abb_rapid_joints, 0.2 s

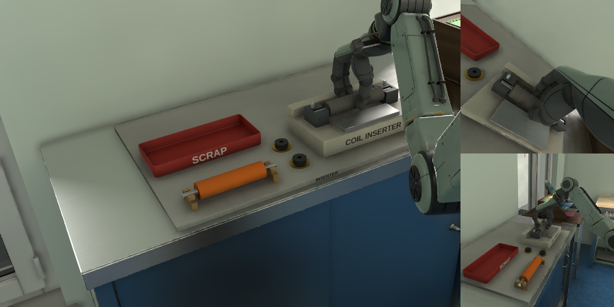R joints 18 30 100 14 -95 -19, 699 -125 86, 0 0 -100, 99 12 0, 29, tips 20 32 149, 31 80 150, 8 80 150, -13 49 78. Torso joints 643. Camera -280 421 644, 82 -22 -52, -31 -95 -9
MoveAbsJ [17.6,30.2,99.9,14.5,-95.3,-18.8], vmax, fine, tool0;
g_MoveTo 28.9;
Set_thumb [19.5,31.7,148.7];
Set_index [30.7,79.7,150.0];
Set_middle [8.4,79.8,149.8];
Set_ring [-13.4,48.6,77.9];
Set_torso [642.6];

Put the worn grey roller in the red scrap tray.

MoveAbsJ [17.6,30.4,100.1,14.5,-95.7,-18.7], vmax, fine, tool0;
g_MoveTo 13.1;
Set_thumb [21.5,57.7,140.7];
Set_index [28.7,67.2,146.5];
Set_middle [7.3,68.4,145.3];
Set_ring [-13.3,48.6,74.5];
